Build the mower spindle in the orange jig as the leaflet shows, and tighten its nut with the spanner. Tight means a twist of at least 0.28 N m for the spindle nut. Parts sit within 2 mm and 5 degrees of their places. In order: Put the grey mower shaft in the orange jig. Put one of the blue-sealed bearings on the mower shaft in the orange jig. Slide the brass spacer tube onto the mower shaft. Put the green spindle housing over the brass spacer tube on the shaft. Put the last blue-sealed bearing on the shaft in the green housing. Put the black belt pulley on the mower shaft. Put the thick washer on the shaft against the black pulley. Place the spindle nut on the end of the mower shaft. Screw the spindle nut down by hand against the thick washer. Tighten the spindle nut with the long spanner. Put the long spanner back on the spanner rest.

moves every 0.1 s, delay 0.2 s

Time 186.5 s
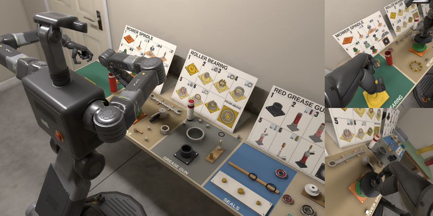C541 R459729536500600500580500440006t515532624i515561625m506545563r490542556l478541551e487666493 L389717590517594470412501453017t517476606i517430607m506457574r490459566l479461560e305663540

R501499498500534501500t501509497i501492497r500501500
R501499498500519500500t501504499i501496499
Rt500499500i500501500r500499500
R500499499r500499500
R500499499500498500500t500499500i499502500
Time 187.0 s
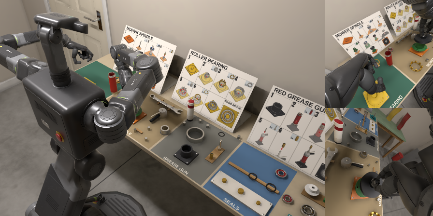C541 R459729536500600500540500408007t514531624i516561625m506545563r490543556l478541551e485667494 L389717590517594470412500453017t517476606i517430607m506457574r490459566l479461560e305665540

R500500499500490500500t501498500i500502500
R500500499500479500500t500497500i500504500
R500499499500465500500t500497500i500502500
R500499499500454500500i500502500m500499505r500500503l501498502e506496496
R501499498500448500500m500498507r500499504l501498505e516503493
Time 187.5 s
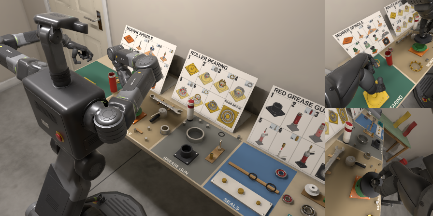C541 R458729536500600500565500424013t515528624i515566625m506545563r490542556l478541551e484665494 L389717590517594470412500453017t517476606i517430607m506457574r490459566l479461560e305665540

R501499498500447500500m500499504r500498508l500499504e519501491
R501500499500446500500m500500506r500499506l500499503e524502488
R500498500500446500500l500501503e526504486
R500501499500447500500m500500505r500500502l500500503e531513482
R500499499501447500500r500500502e533508478
